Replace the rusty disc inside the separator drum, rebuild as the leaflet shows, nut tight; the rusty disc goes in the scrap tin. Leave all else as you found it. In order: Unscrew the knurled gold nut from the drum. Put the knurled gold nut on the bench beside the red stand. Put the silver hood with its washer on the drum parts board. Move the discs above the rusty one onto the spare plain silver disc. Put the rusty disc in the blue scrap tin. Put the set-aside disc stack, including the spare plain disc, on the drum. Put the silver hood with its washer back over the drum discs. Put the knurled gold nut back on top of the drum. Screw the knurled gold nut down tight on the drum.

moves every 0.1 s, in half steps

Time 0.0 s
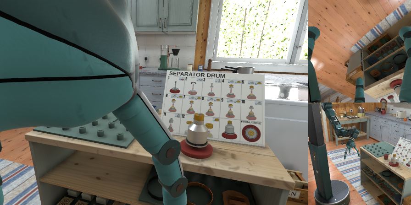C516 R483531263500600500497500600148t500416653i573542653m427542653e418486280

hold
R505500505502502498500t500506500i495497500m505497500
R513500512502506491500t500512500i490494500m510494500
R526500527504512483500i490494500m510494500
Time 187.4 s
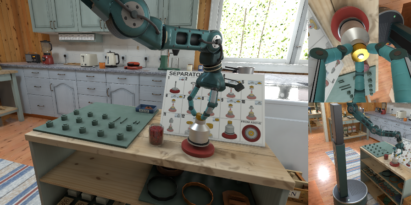C516 R541553386477596486419473447031t500476652i521512652m480512652e477483359

Rt500499499i501501499m499500499
Rt500498499i502501499m499501499
Rt500495500i504503500m495503500
Rt500494500m494503500
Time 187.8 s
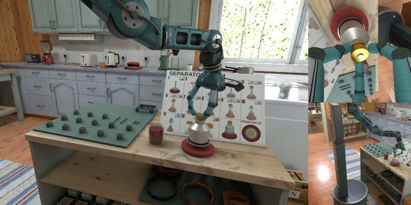C516 R541553386477596485419473447035t500474651i522513652m478513652e477483359

Rt500496501m496502501
Rt500499501
hold
hold
R494498499500480500500
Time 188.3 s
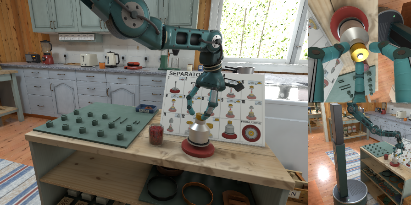C516 R541553386477596485420473447042t500470653i525514652m474515653e477483359

R492500500500444500500
R490500502500416500500
R488500503500406500500
R490498502502426500500
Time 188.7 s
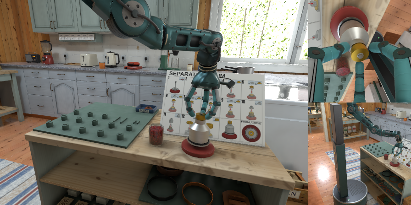C516 R541553386487596476455473415042t500470653i525514652m474515653e478483359

R492498500502462500500
hold
hold
Rt500503500i498499501m503498500
Rt500506500i497498501m505497500
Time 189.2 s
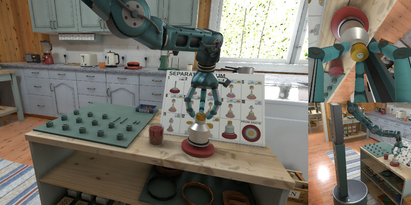C516 R541553386491596475470473408041t500471653i525514652m475515653e478483358

Ri496498500
Rt500506500i495497500m505497500
Rt500501499i498499499m501499499
Rt500508497i490494496m509495496
Rt500519491i478487487m522487487
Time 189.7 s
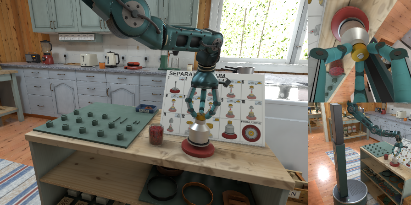C516 R541553387491596475470473408031t500476653i520512652m480511652e478483358

Rt500528484i467481477m532481477
Rt500529483i467481475m532481476
Rt500528484i467481476
Rt500527485
hold
R493496497498504500500
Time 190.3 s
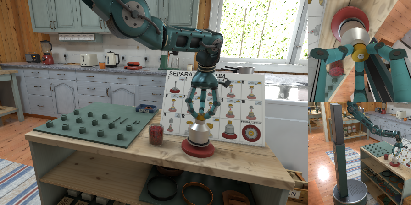C516 R541553387491596475470474408026t500478651i519511651m482510651e478483358

R493496497498524500500
R493496497500548500500
R495498497500560500500
R493498495498564500500
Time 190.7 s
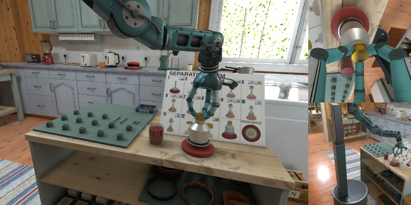C516 R541553386483596479442473423026t500479651i518510651m481511651e478483358

R493496497498564498500
R491498498498560498500
R491496498500540500500t500526486i469482477m533481475
R492496500500518500500
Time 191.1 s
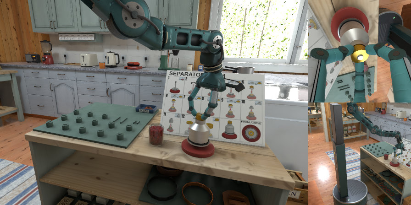C516 R541553386477596486420473446026t500479651i517510651m480511652e477483358

hold
hold
Rt500519490i476487484m527484483
Rt500507497i491495496m510494496
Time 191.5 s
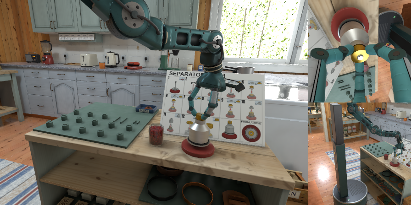C516 R541553386478596486420473446026t500479651i517510651m480511652e477483358

Rt500499500i501500500m499500500
Rt500499500
R490498500t500499500i501501500m499501500
Rt500498500i501501500m499501500
Rt500494500i505503500m495503500
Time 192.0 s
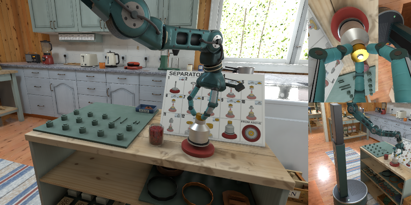C516 R541553386477596486419473447031t500477651i520512652m478512652e477483358

Rt500486500i512507500m490506500
Rt500481501i517510500m486508500
Rt500486501m488507500
Ri508505501
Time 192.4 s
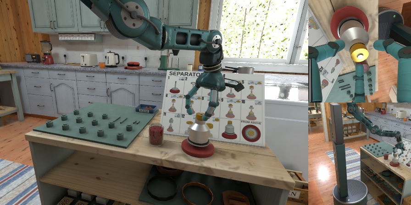C516 R541553386477596486419473447064t500459652i535520652m466520652e477483358

hold
hold
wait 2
R494488501500498500500
R494474501500494500500
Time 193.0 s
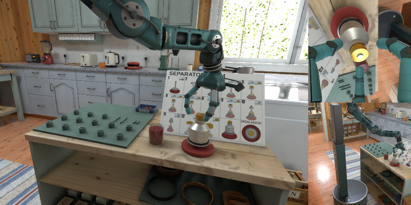C516 R541553386477596486420473447070t500457652i538522653m463522652e477483358

R494452499500490500500
R489434498500486500500
R480416492500484500500
R466412487498486500500
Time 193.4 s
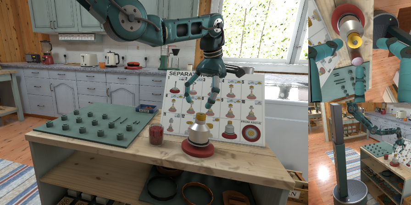C516 R540540386479596484424474440070t500457652i538522653m463522652e475485358

R459418482498488500500
R460428484498488500500
R471450488498492502500
R480470494498496502500
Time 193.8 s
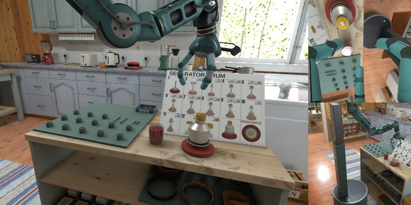C516 R533525382481597482429474434070t500457652i538522653m463522652e472489356

R491486498
hold
hold
R496502501
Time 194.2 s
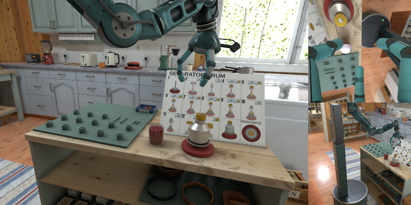C516 R532523382481596482430473434070t500457652i538522653m463522652e473489356

hold
hold
R496502501
hold
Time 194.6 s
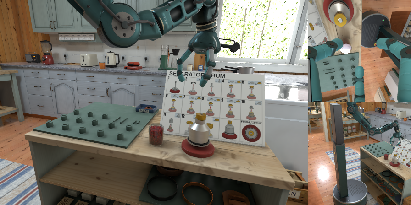C516 R532523382481596481430473434070t500457652i538522653m463522652e473489356

hold
hold
hold
hold
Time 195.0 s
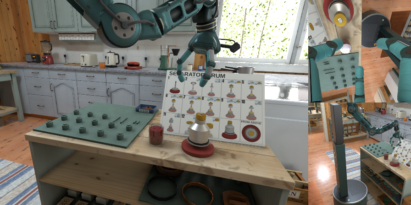C516 R532523382481596481430473434070t500457652i538522653m463522652e473489356

done
